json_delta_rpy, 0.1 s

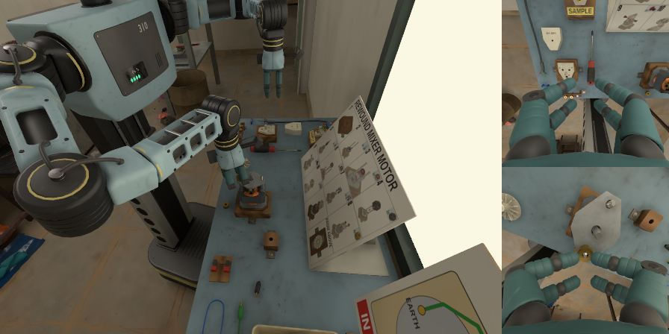R 380 -92 134, 0 0 -100, 65 -76 0, 12, tips 19 -14 109, 19 14 109, -19 15 109, -19 -15 109. L 403 229 250, 0 0 -100, 25 -97 0, 25, tips 19 21 131, 19 -21 131, -19 -21 131, -19 21 131. Base. Camera 611 -478 619, -29 65 -70, 94 34 -7

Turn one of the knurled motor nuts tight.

{"right": {"position": {"x": 2.2, "y": -1.1, "z": -2.3}, "rotation": {"roll": 0.0, "pitch": 0.0, "yaw": 6.6}}}
